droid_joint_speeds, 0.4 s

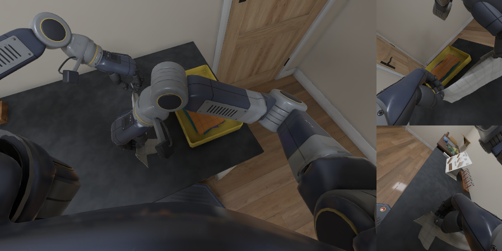R joints -5 60 -70 104 69 -78 -10, 235 165 201, 0 0 -100, -31 95 0, 0, tips 16 42 123, 21 56 125, 4 51 126, -13 48 121, -27 51 109. L joints 73 89 -94 101 117 -60 -52, 426 229 201, 0 0 -100, -31 95 0, 0, tips 16 -44 122, 22 -58 125, 4 -59 125, -12 -54 121, -28 -56 110. Torso joints 613. Base. Head 6 64. Camera 95 8 653, 43 4 -90, 10 -99 0

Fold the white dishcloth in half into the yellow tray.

[0.06, -0.01, 0.01, 0.01, 0.04, -0.02, -0.07, 1.00, 0.000, 0.000, 0.000, 0.000, 0.000, 0.000, 0.000, 0.000, 0.000, 0.000, 0.000, 0.000, 0.000, 0.000, 0.000, -0.06, 0.00, 0.00, -0.03, -0.02, 0.02, 0.04, 1.00, 0.000, 0.000, 0.000, 0.000, 0.000, 0.000, 0.000, 0.000, 0.000, 0.000, 0.000, 0.000, 0.000, 0.000, 0.000, 0.000, 0.000, 0.000, 0.000, 0.00, 0.00]
